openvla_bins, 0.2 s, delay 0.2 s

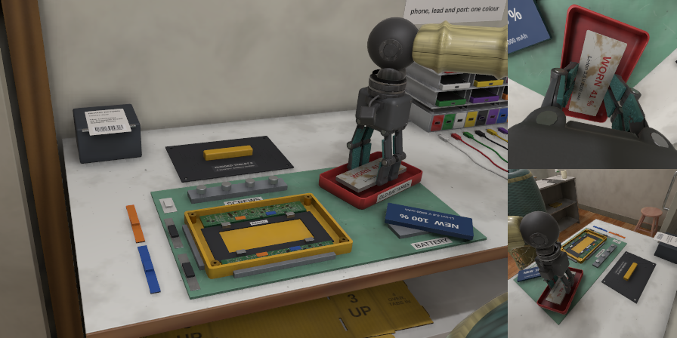R 222 -5 1022, -5 88 47, -64 -39 66, 56. Camera 513, 5 -88 -47

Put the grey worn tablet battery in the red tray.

128 130 130 128 128 128 113
